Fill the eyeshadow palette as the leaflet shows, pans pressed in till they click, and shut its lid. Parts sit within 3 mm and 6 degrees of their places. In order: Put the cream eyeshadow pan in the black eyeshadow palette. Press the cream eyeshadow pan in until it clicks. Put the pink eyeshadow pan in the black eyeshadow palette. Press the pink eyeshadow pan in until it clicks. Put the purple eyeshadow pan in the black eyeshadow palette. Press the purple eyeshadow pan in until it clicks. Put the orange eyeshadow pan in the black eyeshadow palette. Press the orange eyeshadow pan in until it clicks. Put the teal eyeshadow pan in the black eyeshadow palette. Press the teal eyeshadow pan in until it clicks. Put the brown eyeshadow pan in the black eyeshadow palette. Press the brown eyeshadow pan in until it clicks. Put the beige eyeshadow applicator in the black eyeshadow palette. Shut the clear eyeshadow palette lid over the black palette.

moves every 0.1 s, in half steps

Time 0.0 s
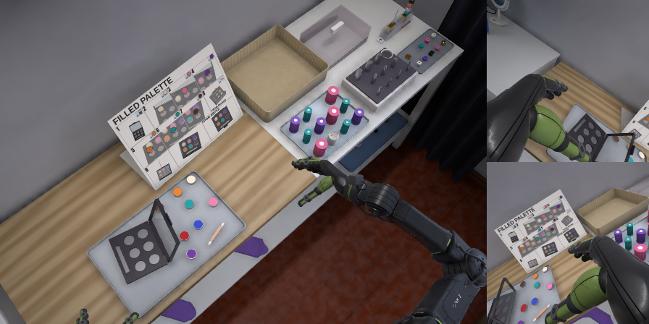C563 R541766374415552492494506600096t515488623i521606624m504606625r487607622l472604602e643774318 L428763287508553584600492496096t515512623i521394624m504394625r487393622l472396602e427783190

R500498498 L500498498
B501498500
B503492501
B505484503
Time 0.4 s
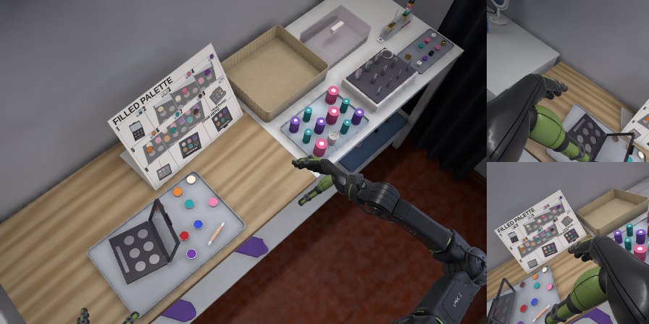C563 R541766375415552492494506600096t515488623i521606624m504606625r487607622l472604602e643774319 L429763288508553584600492496096t515512623i521394624m504394625r487393622l472396602e428783191

B508476504
B511469505
B513462506
B515455508
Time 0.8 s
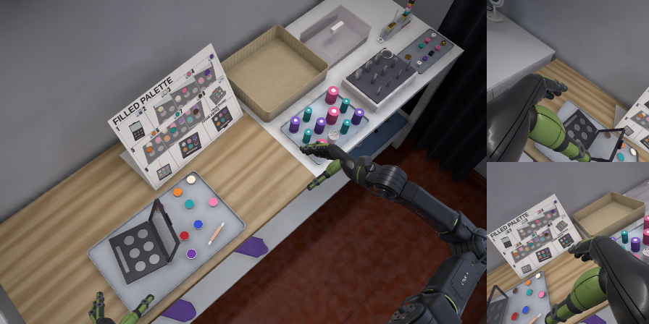C563 R548766387415552490492506600096t515488623i521606624m504606625r487607622l472604602e650774332 L437763298506553584600492498096t515512623i521394624m504394625r487393622l472396602e437783200

B517450509
B519445509
B520441509
B521438510
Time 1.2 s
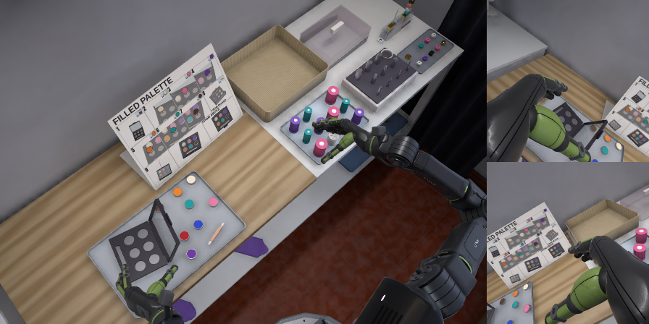C563 R559766408415552488489506599096t515488623i521606624m504606625r487607622l472604602e662774354 L450763316504553585600492500096t515512623i521394624m504394625r487393622l472396602e452783217

B522436511
B523434511
B523435511
B522436511
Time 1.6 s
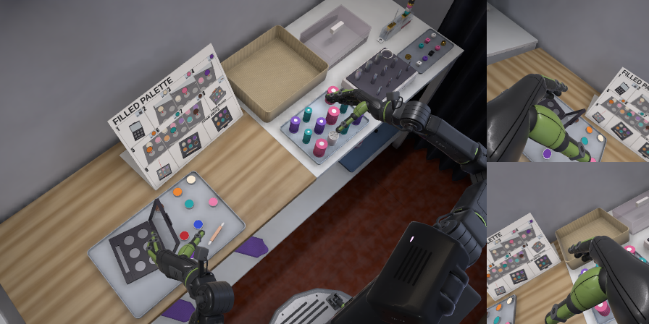C563 R570766433416551485486506599096t515488623i521606624m504606625r487607622l472604602e675774382 L465763337501553585600492504096t515512623i521394624m504394625r487393622l472396602e470783238

B522437511
B521439510
B519443510
B518448509
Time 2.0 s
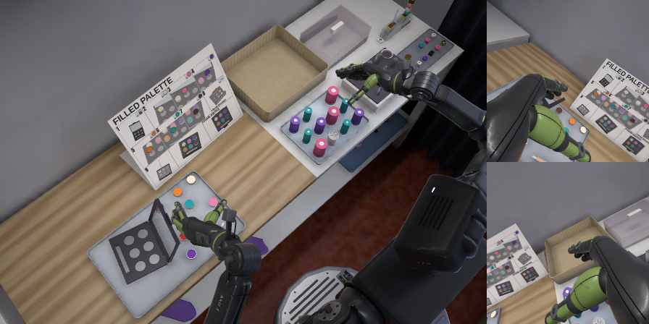C563 R580766456416551482483506598096t515488623i521606624m504606625r487607622l472604602e686774408 L478763357498554584599492507096t515512623i521394624m504394625r487393622l472396602e486783258

B516453508
B514459506
B512466505
B509474505
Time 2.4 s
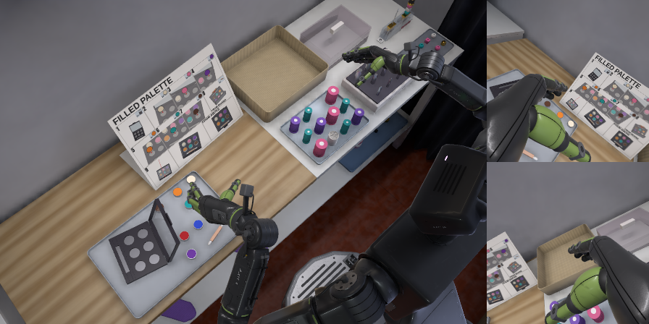C563 R586766470416551481481506598096t515488623i521606624m504606625r487607622l472604602e694774427 L486763370497553584599492509096t515512623i521394624m504394625r487393622l472396602e497783272

B506481504
B504489502
hold
hold
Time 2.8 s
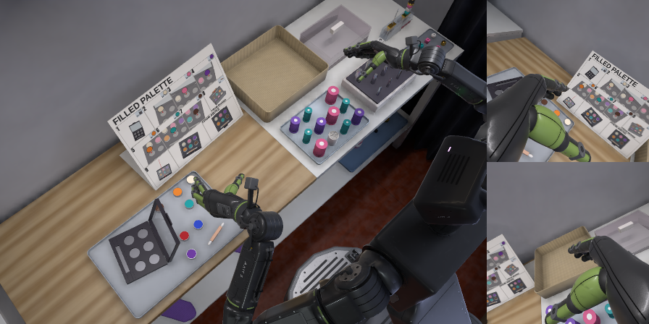C563 R587766474417552480481506598096t515488623i521606624m504606625r487607622l472604602e696774433 L487763373496553584599492509096t515512623i521394624m504394625r487393622l472396602e500783276

hold
hold
hold
R502498500 L502498500
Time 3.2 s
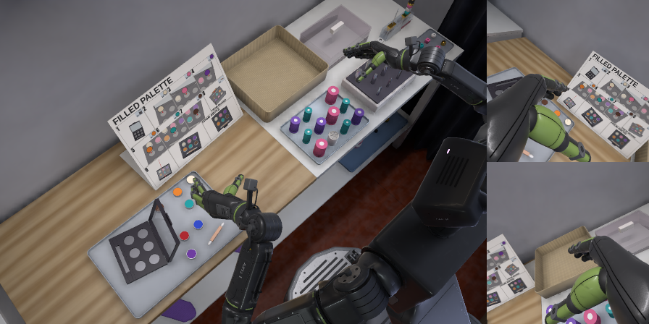C563 R587766474417552480481506598096t515488623i521606624m504606625r487607622l472604602e696774432 L487763372496553585599492509096t515512623i521394624m504394625r487393622l472396602e500783276

Li499500500m500510500r500504501
Li497500500m500534493r500524499l501512505
Li495500500m501555471r501558481l505543504
Li495500500m502550457r502560455l507563481
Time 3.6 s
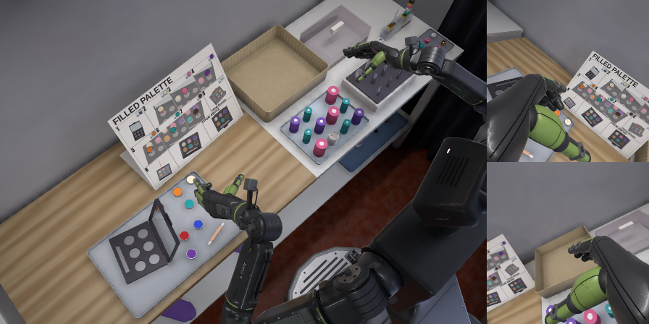C563 R587766473417552480481506598096t515488623i521606624m504606625r487607622l472604602e696774432 L487763372496553585599492509080t515512623i517395624m505440609r487436614l475424609e500783276

Lm502528461r502539450l505551457
Lr502512466l503524457
Lm501503492r501501488
Lm500500494l500499491
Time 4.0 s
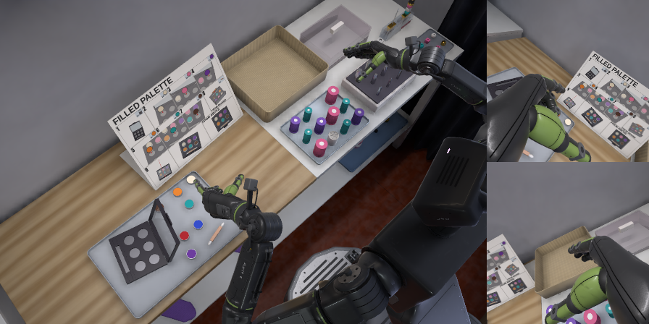C563 R587766473417552480481506598096t515488623i521606624m504606625r487607622l472604602e696774432 L487763372496553585599492509071t515512623i515395624m506457578r490460570l479462563e500783276

Lm500500496r500500498l500499497
Lr500500496l500499497
hold
hold
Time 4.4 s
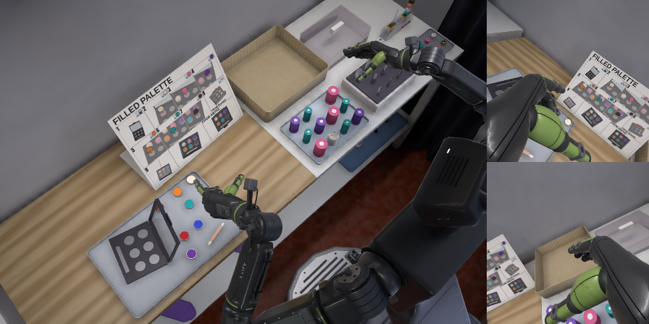C563 R587766473417552480481506598096t515488623i521606624m504606625r487607622l472604602e696774432 L487763372496553585599492509072t515512623i515395624m506457575r490460566l478461560e500783276

hold
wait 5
L494506504498502500500t500491502i500515502
L484516512t500488502i500517502
L474532524494504500500t500488501i500515501
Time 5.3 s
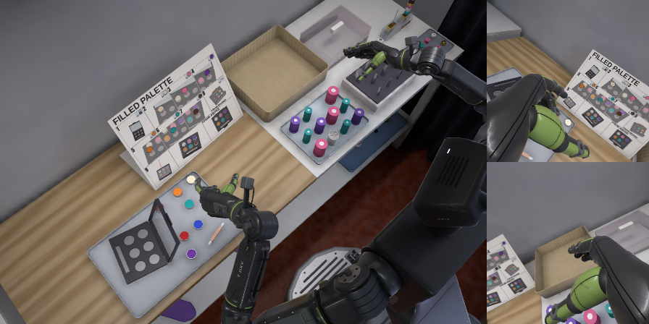C563 R587766473417552480481506598096t515488623i521606624m504606625r487607622l472604602e696774432 L485766374497555584599492508055t515503625i515409626m506457575r490460566l478461560e500784276

L464544534492506500500t500489500i500511500
L460558542490508502500t500491500i500511500
L460570546490508502500t500490500i500510500
L466578548490508502500t500490500i500504500
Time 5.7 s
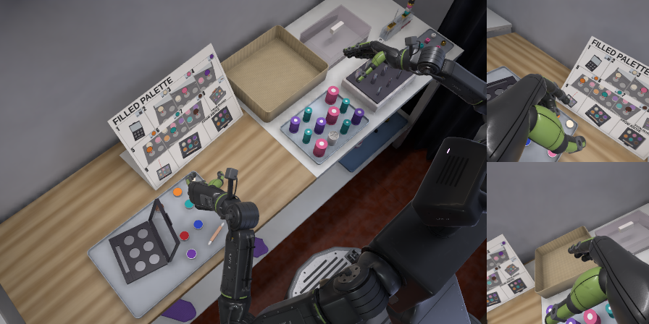C563 R587766473417552480481506598096t515488623i521606624m504606625r487607622l472604602e696774432 L477780384502561579600493503037t515491625i515422626m506457575r490460566l478461560e501788281

L472584546490508504500t500491500i500503500
L480588540488506506500t500501500i500504500e510524522
L484590538488506506500t500498500i500509499m500500498r500499498l501500499e510522522
L480588538488506506500t500501500i500501500m500500499r500500499l501500500
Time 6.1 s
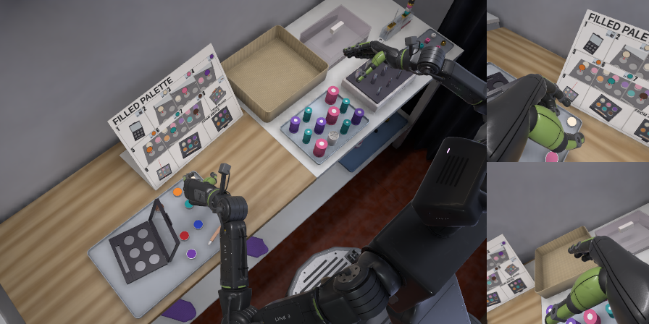C563 R587766474417552480481506598096t515488623i521606624m504606625r487607622l472604602e696774432 L472799394504568573600497498030t515487625i515428625m506457574r490460566l479461559e503794286

L476588538488506504500t500493499i500504499r500500499l500500499
L472586540486506504500t500496499i500496500m500500501r500500501l500500501
L468580540486506504500
L474570538488506504500
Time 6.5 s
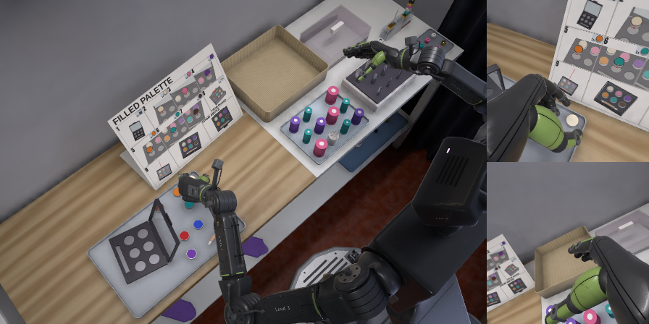C563 R587766474417552480481506598096t515488623i521606624m504606625r487607622l472604602e696774432 L466818402506575565600499493027t515482624i515425625m506457574r490460566l479461560e506799295

L482562534492504504500
L494544526496502502500e504506528
L504526516498502500500
L504510506
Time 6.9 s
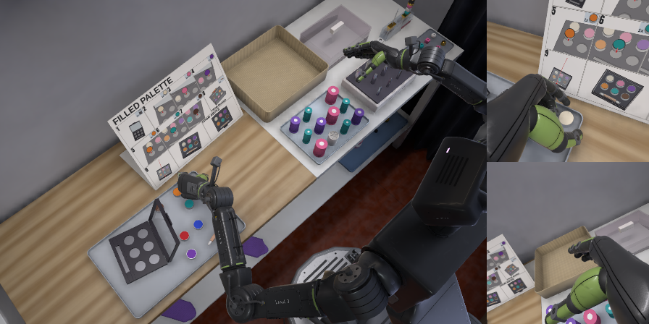C563 R587766474417552480481506598096t515488623i521606624m504606625r487607622l472604602e696774432 L465827408507578563600499490027t515483624i515424625m506457574r490460566l479461560e507800301

L502502500
hold
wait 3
L500496496
hold
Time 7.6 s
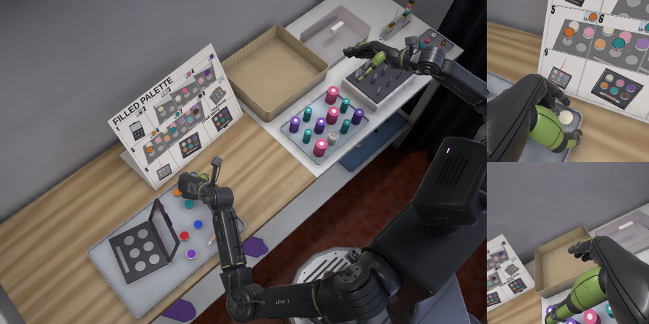C563 R587766474417552480481506598096t515488623i521606624m504606625r487607622l472604602e696774432 L465827408506578563600500490027t515483624i515424625m506457574r490460566l479461560e507800301

L500496496
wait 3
L504504504
L510512510
L514518516
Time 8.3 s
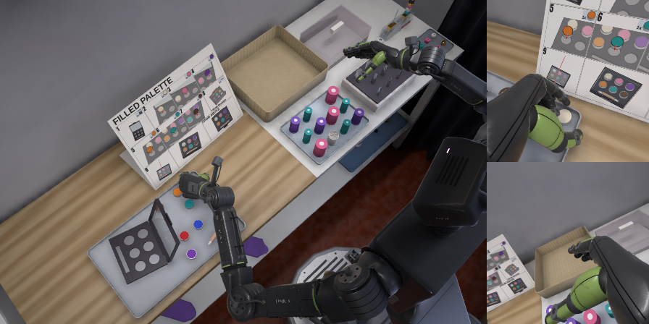C563 R587766474417552480481506598096t515488623i521606624m504606625r487607622l472604602e696774432 L466828409506578563600500490027t515483624i515424625m506457574r490460566l479461560e507801302

L514520516
L512520512
L510518508
L506512502
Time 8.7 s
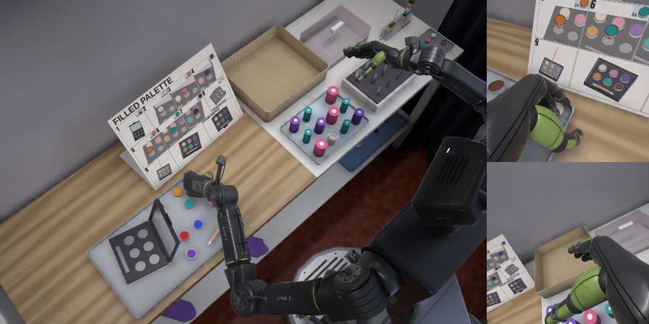C563 R587766474417552480481506598096t515488623i521606624m504606625r487607622l472604602e696774432 L469833412506578563600500490027t515483624i515424625m506457574r490460566l479461560e510803305

hold
L500498498
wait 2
L500500498
L498504498
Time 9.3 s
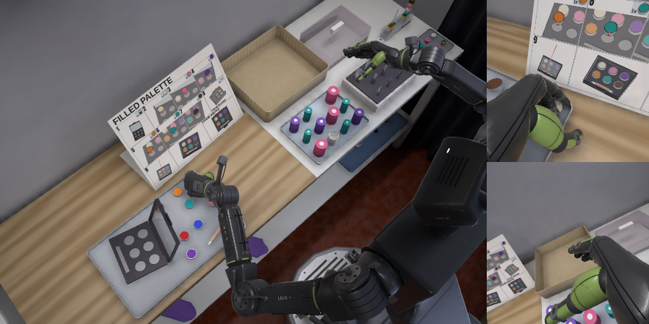C563 R587766474417552480481506598096t515488623i521606624m504606625r487607622l472604602e696774432 L469833412506578563600500490027t515483624i515424625m506457574r490460566l479461560e510804305

L500506498i500499500
L500498498
hold
Li499498501
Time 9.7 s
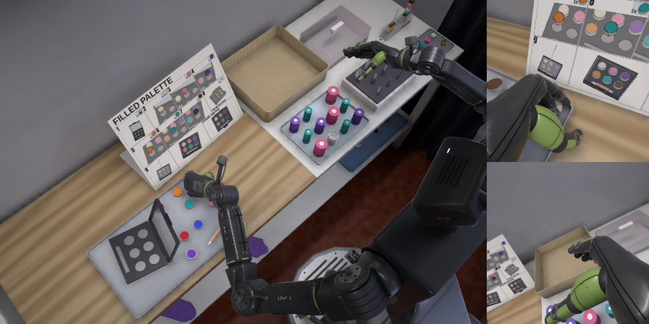C563 R587766474417552480481506598096t515488623i521606624m504606625r487607622l472604602e696774432 L469833412506578563600500491027t515483624i515425625m506457574r490460566l479461560e510804305

Li499498501
Li499497501
hold
L500500496
L500502490i500497500
L500506482i500496500
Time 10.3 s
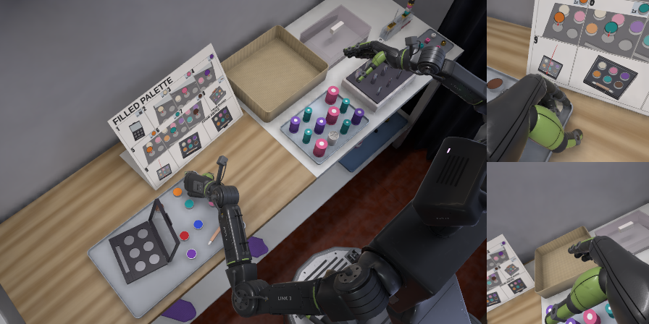C563 R587766474417552480481506598096t515488623i521606624m504606625r487607622l472604602e696774432 L469834411506578563600500490027t515482624i515424626m506457574r490460566l479461560e510804304

L500508476
L500508476i500499499
L500508478i499500499
L500504484i499501499
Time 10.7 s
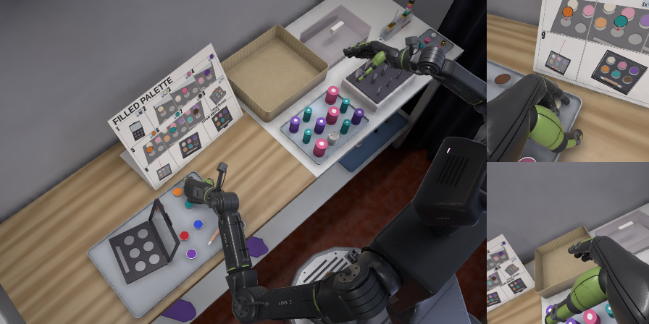C563 R587766474417551480481506598096t515488623i521606624m504606625r487607622l472604602e696774432 L469836407506578563600500490028t515482624i515421625m506457574r490460566l479461560e510804300

L500494496500500500500i500502500
L500488500
L502482502
L498478496500502500500
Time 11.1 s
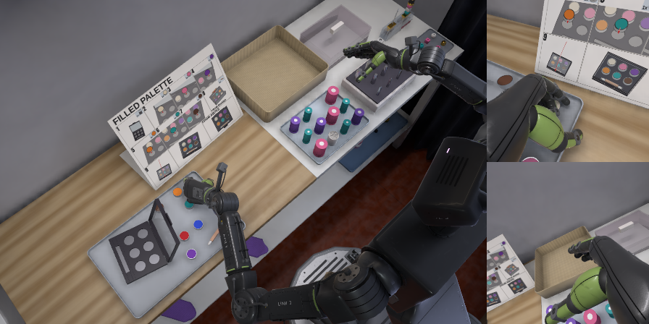C563 R587766474417552480481506598096t515488623i521606624m504606625r487607622l472604602e696774432 L469834407506578563600500491028t515482624i515423625m506457574r490460566l479461560e510804300

L490474486500506500500
L486474476500512500500
L488476470500520500500
L490482470502522500500
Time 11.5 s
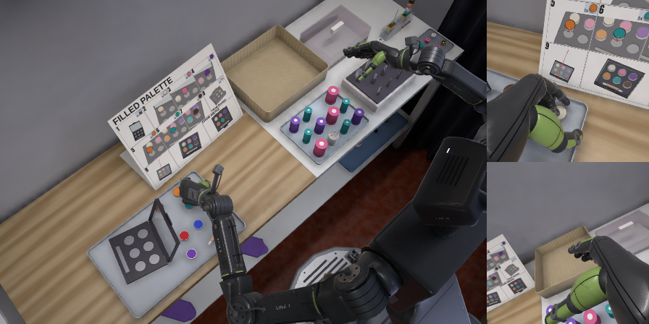C563 R587766474417552480481506598096t515488623i521606624m504606625r487607622l472604602e696774432 L467829403512578561598500482027t515482624i515423625m506457574r490460566l479461560e506800295

L490494478502516500500
L490502488500508500500
L494502496500504500500
hold
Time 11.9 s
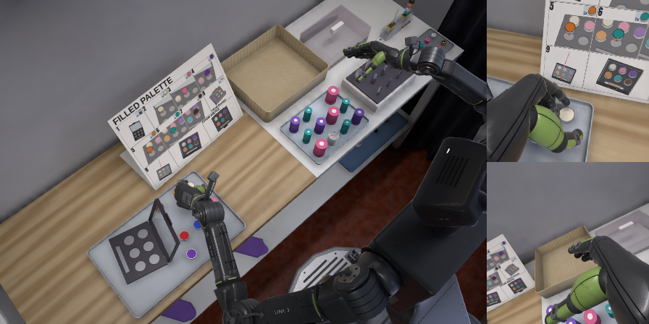C563 R587766473417552480481506598096t515488623i521606624m504606625r487607622l472604602e696774432 L465829400517578561596500474027t515482624i515423625m506457574r490460566l479461560e505797291

hold
hold
L494502498
L486508500
L482514502
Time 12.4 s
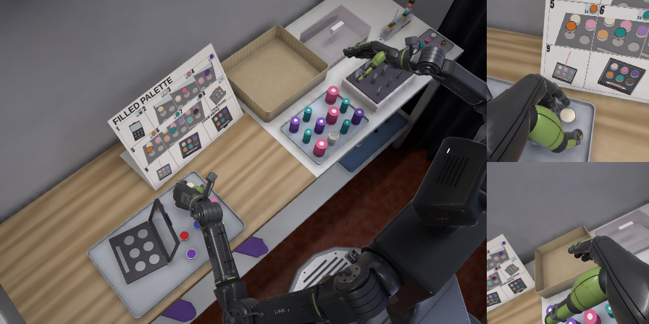C563 R587766473417552480481506598096t515488623i521606624m504606625r487607622l472604602e696774432 L464830400517578561596500473027t515482624i515423625m506457574r490460566l479461560e505797292

L480518502
L482518500
L488514500
L496508498
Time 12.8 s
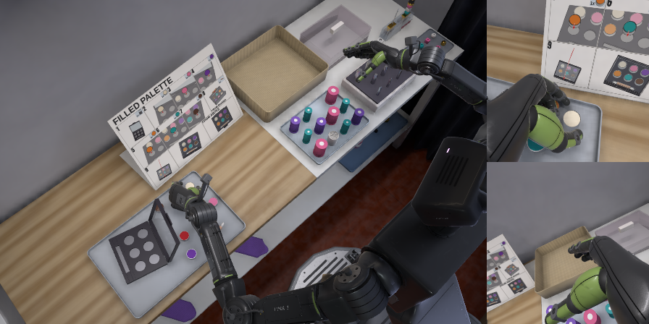C563 R587766474417552480481506598096t515488623i521606624m504606625r487607622l472604602e696774432 L460834401517578560596500473027t515482624i515423625m506457574r490460566l479461560e505797294

L500502498
hold
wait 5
L500498500
L500502500
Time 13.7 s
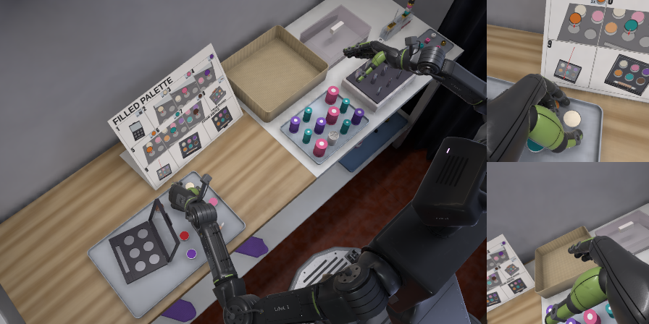C563 R587766474417552480481506598096t515488623i521606624m504606625r487607622l472604602e696774432 L460835401517578560596500473027t515482624i515423625m506457574r490460566l479461560e505798294

L500504500
L500506498
L500506498e498498500
L502506498e498498500
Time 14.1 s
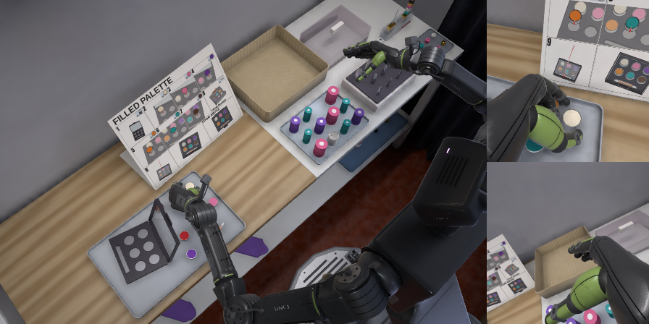C563 R587766474417552480481506598096t515488623i521606624m504606625r487607622l472604602e696774432 L460836401517578561596500473027t515483624i515424625m506457574r490460566l479461560e505798294

L500498498e502502502
hold
hold
L502498498
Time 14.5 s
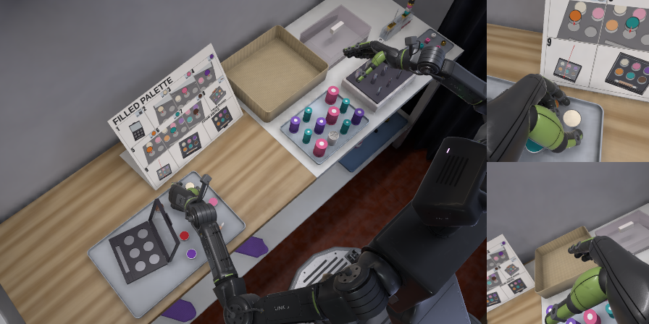C563 R587766474417552480481506598096t515488623i521606624m504606625r487607622l472604602e696774432 L460836401517578560596500473027t515482624i515423625m506457574r490460566l479461560e505798294

hold
hold
L502498496
L504496496t500495500i500505500
L504496496t500489500i500511500
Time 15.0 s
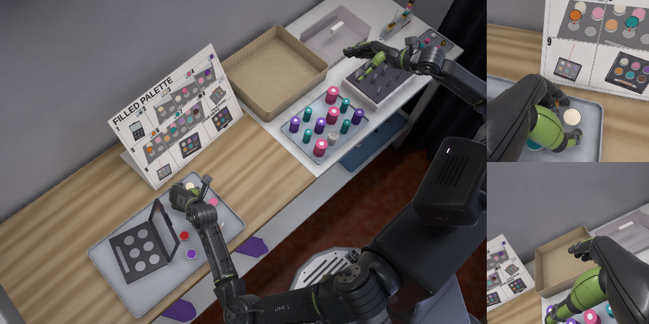C563 R587766474417552480481506598096t515488623i521606624m504606625r487607622l472604602e696774432 L460836401517578560596500473024t515480624i515426625m506457574r490460566l479461560e505798294

Li500511500
Lt499500500i500502500
Lt500497499i501504499m500500499r500500499l500500499
Lt500492498i501509498m500500497r500500497l500500497
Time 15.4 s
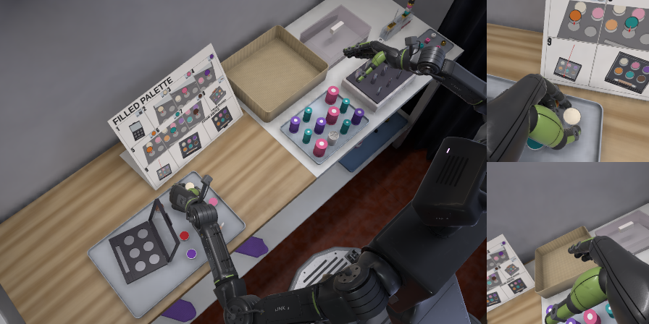C563 R587766474417552480481506598096t515488623i521606624m504606625r487607622l472604602e696774432 L460836401517578560596500473016t515475624i516432625m506457574r490460566l479461559e505798294

Lt501487497i501513497l501500497
Li501511497m500500497r500500497
Li501511497m500500497r500500497l501499497
Lm500500497
Lm500500497r500500497
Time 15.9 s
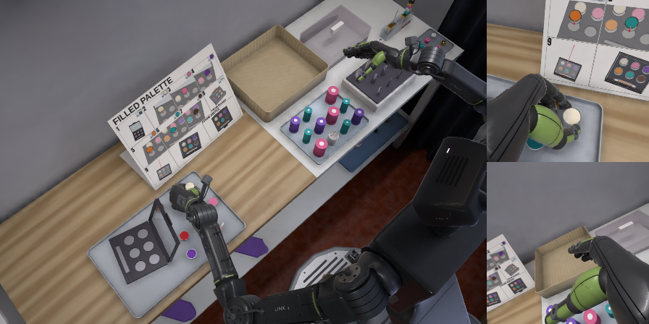C563 R587766474417552480481506598096t515488623i521606624m504606625r487607622l472604602e696774432 L460836401517578560596500473014t515474624i515434625m507456569r490460561l479460555e505798294

L502496498m500500497r500500497l500500498
L504484498
L508468496m500500497r500499497l500500498
L514446492
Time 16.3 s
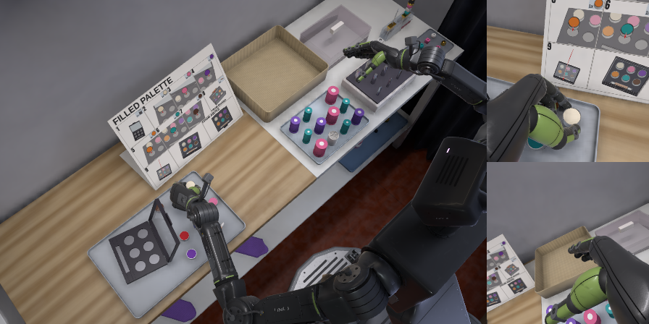C563 R587766474417552480481506598096t515488623i521606624m504606625r487607622l472604602e696774432 L462831400517578561596500474014t515474624i515434625m507456565r491459558l479460553e505797293

L516426488
L510408482498498500500m500499498r499499499l500499499
L498396476
L480398468498498500500
